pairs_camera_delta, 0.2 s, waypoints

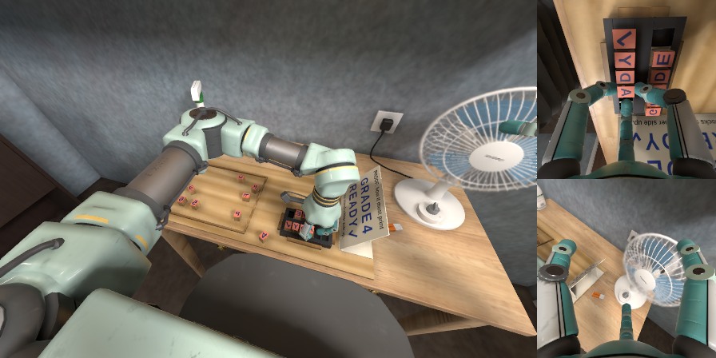R 419 -66 278, -11 -38 92, 99 6 14, 142, tips 0 -82 147, 71 41 147, -71 41 147. L 127 143 547, 0 68 73, -22 -72 66, 22, tips 0 20 147, 18 -11 147, -14 -8 145. Base. Head 16 47. Camera 547, 0 -68 -73

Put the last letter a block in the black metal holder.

R: position x=+0 y=+0 z=+0 | L: position x=+0 y=+0 z=+0 grip=-15 thumb thumb_x=+0 thumb_y=-4 thumb_z=-2 index index_x=-3 index_y=+5 index_z=-2 middle middle_x=+0 middle_y=+0 middle_z=+0 | base forward=+0 left=+0 turn_left=+0.0
